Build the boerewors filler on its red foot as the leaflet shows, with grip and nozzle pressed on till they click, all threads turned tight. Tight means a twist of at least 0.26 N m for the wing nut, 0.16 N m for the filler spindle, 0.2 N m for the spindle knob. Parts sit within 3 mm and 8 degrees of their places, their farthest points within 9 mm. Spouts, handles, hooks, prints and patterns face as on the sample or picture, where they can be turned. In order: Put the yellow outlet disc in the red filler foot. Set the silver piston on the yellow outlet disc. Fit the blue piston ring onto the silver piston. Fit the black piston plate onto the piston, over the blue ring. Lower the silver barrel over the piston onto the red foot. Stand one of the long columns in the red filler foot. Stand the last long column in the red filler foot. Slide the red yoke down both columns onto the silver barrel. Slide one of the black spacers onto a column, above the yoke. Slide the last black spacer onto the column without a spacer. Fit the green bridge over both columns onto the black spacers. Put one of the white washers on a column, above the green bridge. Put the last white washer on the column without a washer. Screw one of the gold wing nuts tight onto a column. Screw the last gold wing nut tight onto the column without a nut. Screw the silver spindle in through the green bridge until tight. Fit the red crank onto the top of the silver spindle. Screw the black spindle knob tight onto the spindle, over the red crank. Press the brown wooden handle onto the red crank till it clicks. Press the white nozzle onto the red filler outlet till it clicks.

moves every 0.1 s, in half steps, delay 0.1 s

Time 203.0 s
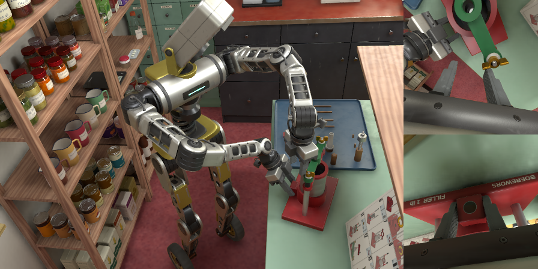C541 R554784487552582475543500590039e468710467 L550733468498600507540507409044e551675536

L540500512501478502500
L540500497501478502500
L526502478501480502500
L512502467500482500500
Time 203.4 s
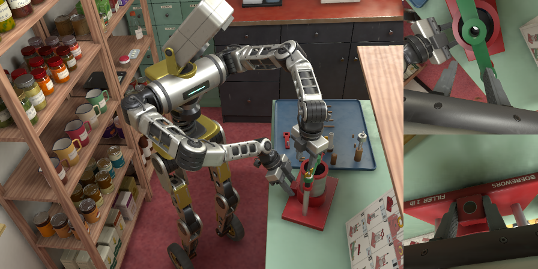C541 R554784487552582475543500590039e468710467 L558733471495600506554508416043e555676539

L504500474499488498500
hold
hold
hold
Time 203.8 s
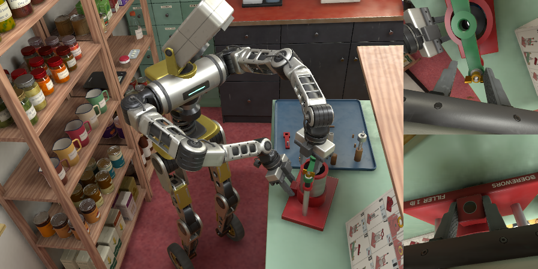C541 R554784487552582475543500590039e468710467 L559733466494600506561508422044e551679534

L484500483499490503500
L470500469499482503500
L458502472500480500500
L459500485500482500500
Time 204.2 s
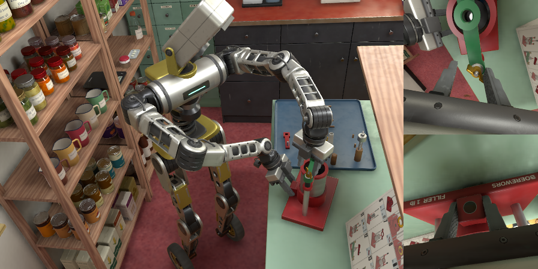C541 R554784487552582475543500590039e468710467 L556733463493600505567508426044e548680531

L474488494497488499500
L493478499496496495500
L509482501496500491500
L524494501496500491500
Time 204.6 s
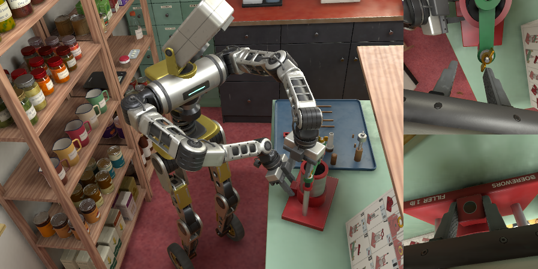C541 R554784487552582475543500590039e468710467 L551731461495600503573506432044e546678531

L534502499498500494500
L537502500498500496500
L522502500
hold
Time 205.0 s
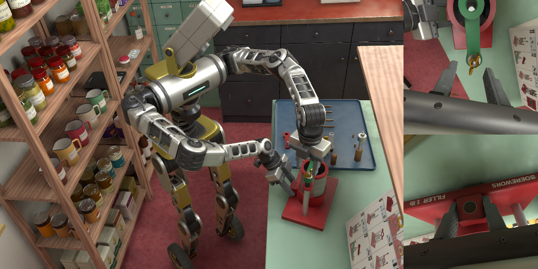C541 R554784487552582475543500590039e468710467 L557730461500600501574501432044e547678532

hold
hold
L500512500498500501492
L500524500497500499486
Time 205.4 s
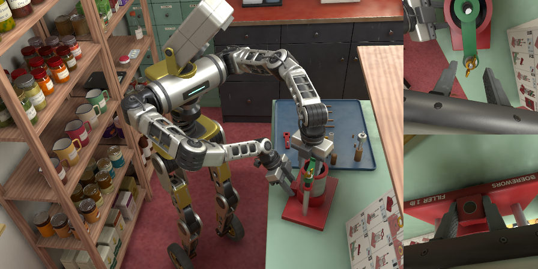C541 R554784487552582475543500590039e468710467 L558731461500600500574500432041e547678532

L500524500
L500518500500500500497
L500512500
L500506500500500500481
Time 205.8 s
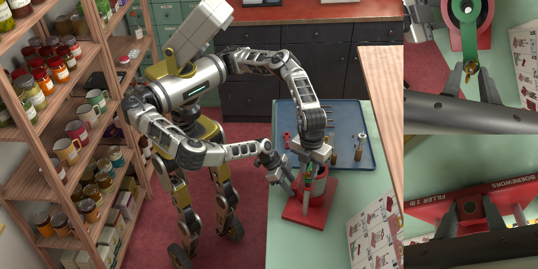C541 R554784487552582475543500590039e468710467 L558736461500600500574500432027e549679533

hold
hold
hold
L500500500500508500500
L500500500500544500500
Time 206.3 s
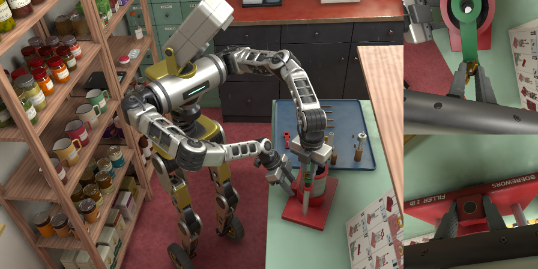C541 R554784487552582475543500590039e468710467 L558736461500600499573499432016e549679533

L500500500500584500500
L500500500500604500500
L500500500500606500500
L500500500500606500500
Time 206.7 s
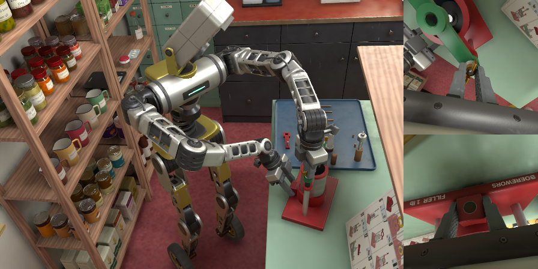C541 R554784487552582475543500590039e468710467 L558736461500600499519499402016e550680533

L500500500500606500500
L500500500500606500500
L500500500500606500500e499500498
L500500500500608500500
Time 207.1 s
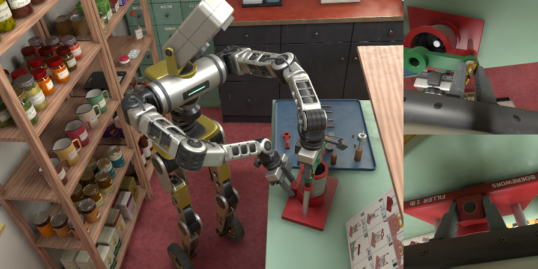C541 R554784487552582475543500590039e468710467 L558736461499600500442499418016e551682533

L500500500499600498500
L500500500499562498500
L500500500500522500500
hold
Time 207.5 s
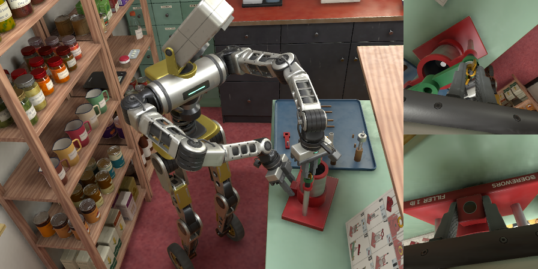C541 R554784487552582475543500590039e468710467 L558736461500600499407500462016e551682533

L500500500500502500500
L500500500500506500500
L500500500500526500500
L500500500500550500500
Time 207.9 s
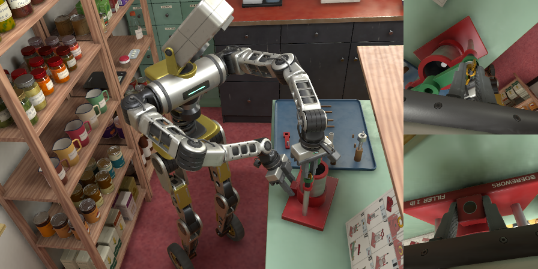C541 R554784487552582475543500590039e468710467 L558736461500600500406500466016e551683533

L500500500500560500500
L500500500500556500500
L500500500500536500500
L500500500500516500500
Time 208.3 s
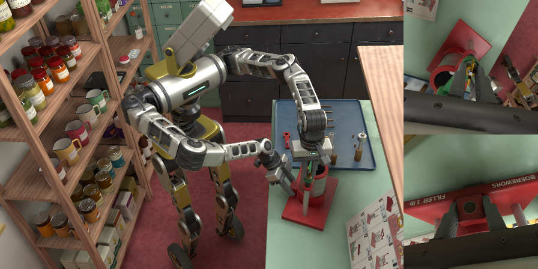C541 R554784487552582475543500590039e468710467 L558736461500600500400500504016e551683533

hold
hold
L500500500500504500516
hold
hold
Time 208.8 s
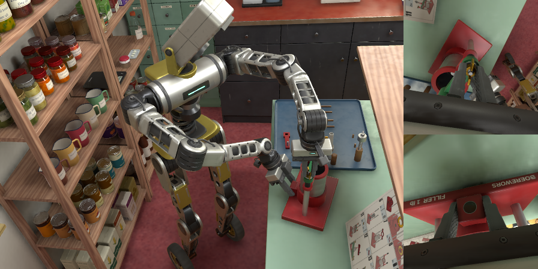C541 R554784487552582475543500590039e468710467 L558736461500600500400500507024e551684533

hold
hold
hold
L502480504500502500500
L507462512501508497503
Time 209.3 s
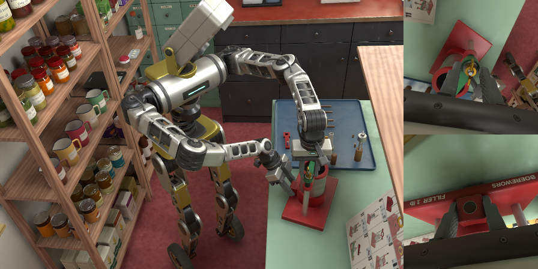C541 R554784487552582475543500590039e468710467 L558736461500600500400500508031e551684533

L522456538501528491500
L538460566503548486500
L549468581503560481500
L552480583503564481504
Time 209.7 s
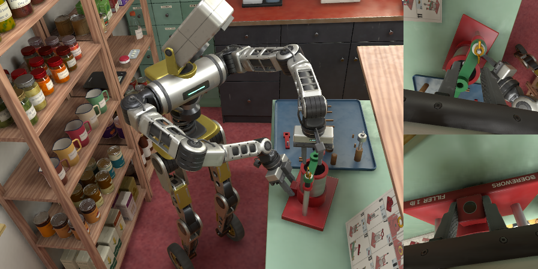C541 R554784487552582475543500590039e468710467 L563727469506600500404506528034e557677541

L553488582503564481500e548478590
L555492581505562481500e540482592
L562502581509562481500
L569512577509560481505
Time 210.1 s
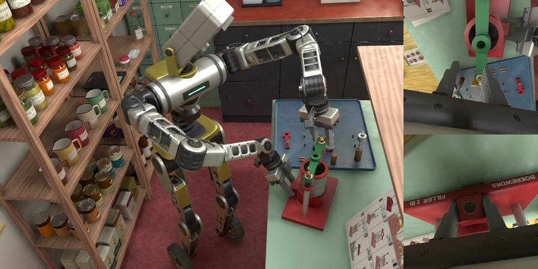C541 R554784487552582475543500590039e468710467 L575724487520598496431518570038e568672562

L576524573511556480500
L580532567514554481500
L582540561514550481500
L582546557514546481503
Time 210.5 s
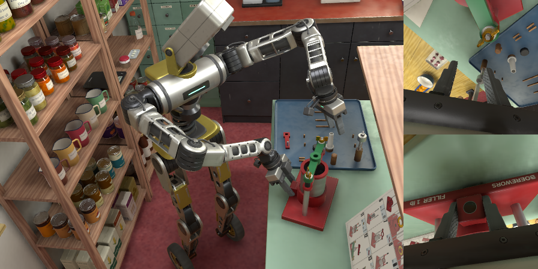C541 R554784487552582475543500590039e468710467 L591729503532594492470518594043e575676580

L581546555514544481500e511528558
L581546555514544481500e506524556
L581544553514544481500e504530557
L575544551513542484500
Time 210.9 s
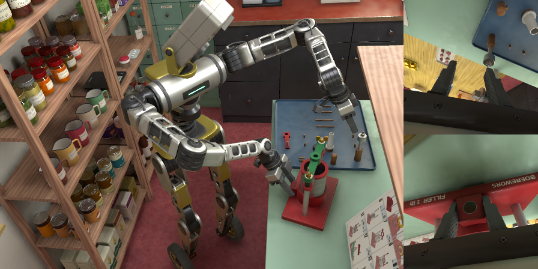C541 R554784487552582475543500590039e468710467 L609739516542590488506510599046e578683594

L557536539510532487500
L537528526507520491503
L517514510504510494500
hold
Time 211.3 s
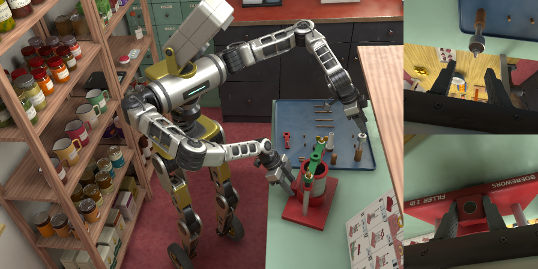C541 R554784487552582475543500590039e468710467 L622747525547587484531501595049e578689603

L500500500
hold
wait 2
L499512498
L499526498499500503500
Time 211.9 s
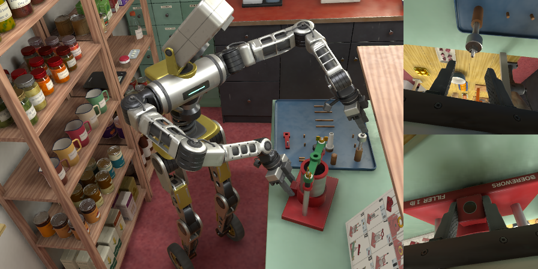C541 R554784487552582475543500590039e468710467 L623748525548586484532500595049e578689603

L500536500
L500540500e504518494
L500542500e504522498
L500540500
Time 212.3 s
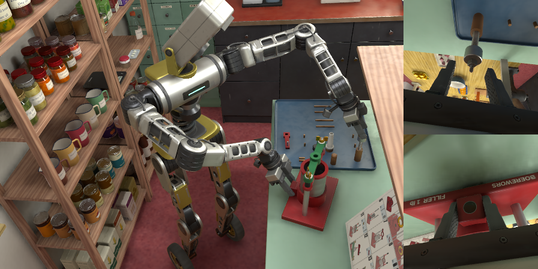C541 R554784487552582475543500590039e468710467 L623756525547587484532500595049e579692602

L500532500
L500522500
L500510500
hold
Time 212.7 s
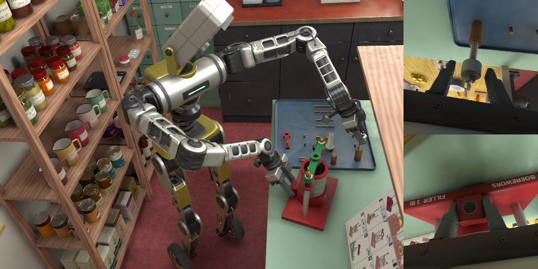C541 R554784487552582475543500590039e468710467 L623762525547587484532500595049e580695601

hold
L500500500500500500473
hold
hold
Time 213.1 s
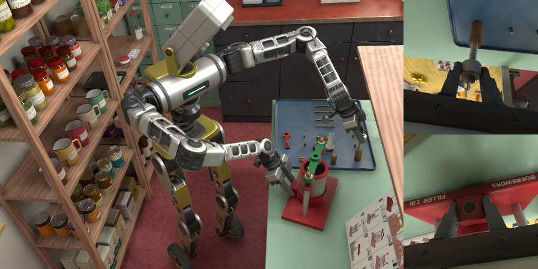C541 R554784487552582475543500590039e468710467 L623762525547587484532501595030e580695601

hold
hold
L500500500500500500490
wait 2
L500480500
L497454499
L492422497
L481404497
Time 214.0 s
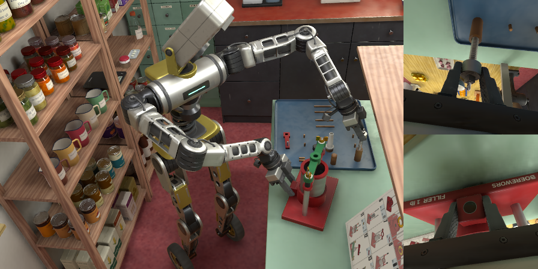C541 R554784487552582475543500590039e468710467 L623758525547587484532501595030e579694602

L456406492500502500500
L431416490500504500500e492470508
L423422491500504500500
L422424489500506500500
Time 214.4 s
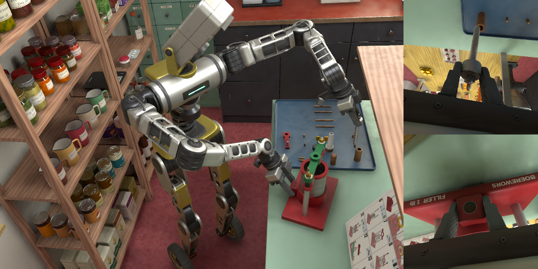C541 R554784487552582475543500590039e468710467 L614738524547587483533501594030e578688604

L421426487501506502500
L419424488501504502500
L419424488500504500500
L419424488500506500500e488454481
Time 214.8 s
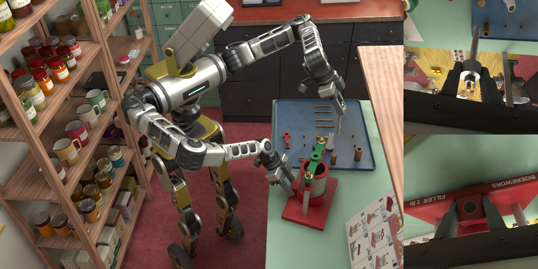C541 R554784487552582475543500590039e468710467 L596721521545587481537500593030e576682603

L419424488
L419424488500504500500
L421426483500506500500
L428432472500508500500
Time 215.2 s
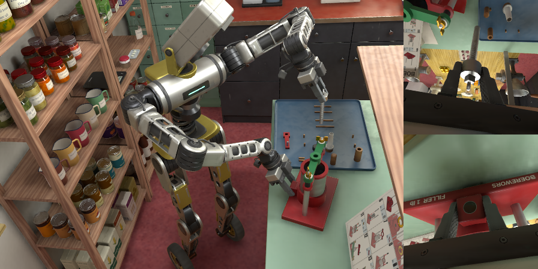C541 R554784487552582475543500590039e468710467 L578705519545587480540500591030e573672598

L452454437500514500500
L480478404500520500500e483470427
L497494389500524500500e483482423
L503500388497524499500e485494422
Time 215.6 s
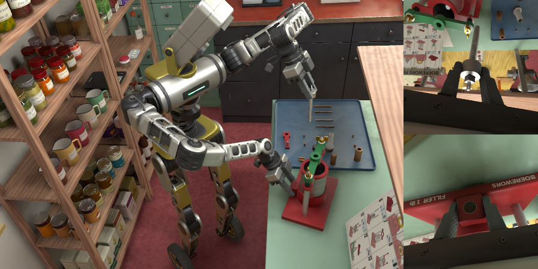C541 R554784487552582475543500590039e468710467 L568694506542587476550500587030e569663585

L505508392497522499500e486504424
L504516401497520499500e486510430
L504530436499514498500e495516457
L504538472e505516485
